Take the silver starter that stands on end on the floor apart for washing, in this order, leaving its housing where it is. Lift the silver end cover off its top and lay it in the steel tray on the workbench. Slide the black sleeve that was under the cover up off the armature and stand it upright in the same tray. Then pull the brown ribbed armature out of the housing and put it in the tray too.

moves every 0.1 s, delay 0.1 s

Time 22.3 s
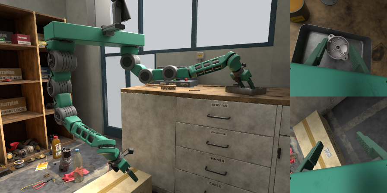C509 R478643481539582542564509423104e382567512 L668537548562574526539500408063e542509563

L500507500
hold
hold
L500501500500500500513
hold
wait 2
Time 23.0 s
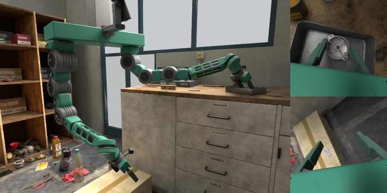C509 R478643481539582542564509423104e382567512 L668539548562574525539500408063e542511564

hold
hold
hold
hold
L500498500
L500490500
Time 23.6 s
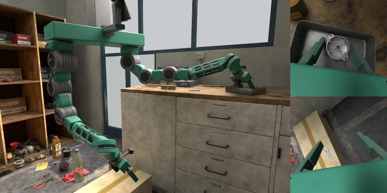C509 R478643481539582542564509423104e382567512 L668540548562574526539500408076e542511564

L500478500
L501466500
L501460500501500499500
L501456500502500498500
L501456500502500496500
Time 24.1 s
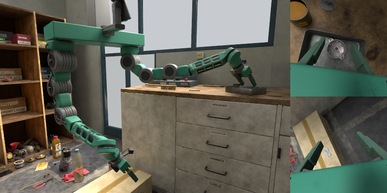C509 R478643481539582542564509423104e382567512 L668528548562574526539500408076e543505563

L501463500502500496500
L501475501502500497500
L500487501
L500495501500500499500
hold
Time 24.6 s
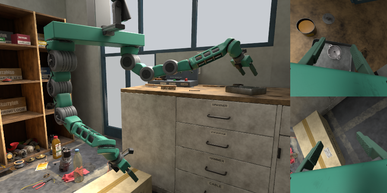C509 R478643481539582542564509423104e382567512 L669513548566570528538501408076e543500562

hold
hold
B497498502
B491495507
B485490512
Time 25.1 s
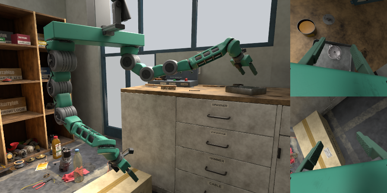C509 R478643481539582542564508424104e382567512 L668512549566570528539500408076e543500563

B479486517
B473483521
B467479526
B462475530
B457472534
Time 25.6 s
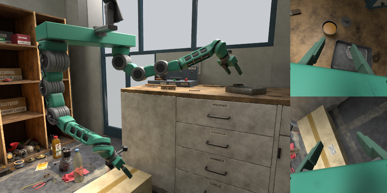C509 R467643489536582545570509429104e371567513 L652512572564570533546500411076e528500574

B453469537
B450466541
B447464543
B444462545
B442460547
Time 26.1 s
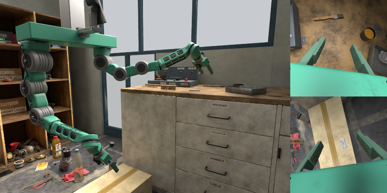C509 R445643503529582549579509440104e347567512 L616513611559570542558500419076e494500594

B440459548
B438458550
B438458550
B438458550
B440459548
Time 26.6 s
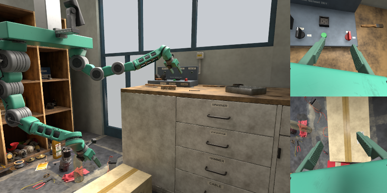C509 R414644514519582554589509455104e318567506 L563513652550570551572500430076e447500613

B441460547
B444462546
L501500499 B446463544
B449466541
B452468538
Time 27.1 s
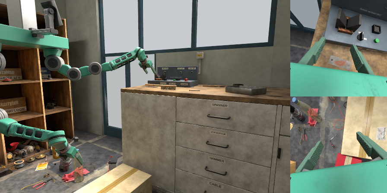C509 R385644520510582556595509470104e291567496 L509513680541570559582500443076e400500623

B457472534
B462475530
B467478527
B473482522
B478486517
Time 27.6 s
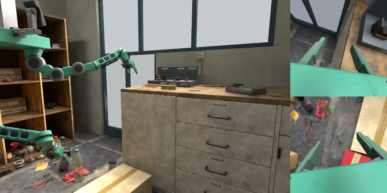C509 R364644521503582557598509482104e272567485 L469513694534570563588500453076e366500625

B484490513
B491494508
hold
hold
hold
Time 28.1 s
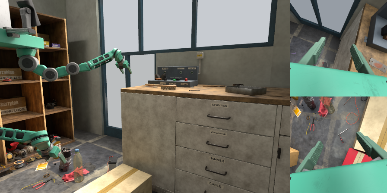C509 R359644520502582557598509485104e267567481 L457513697531570564590500456076e354500625

hold
hold
hold
hold
hold
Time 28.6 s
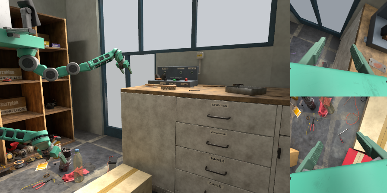C509 R359644521502582557598509485104e267567481 L458513697531570565590500456076e354500625

hold
hold
L489510498500499500510
L478521496500498500500
L466534494499497500500
L459539493500496500500
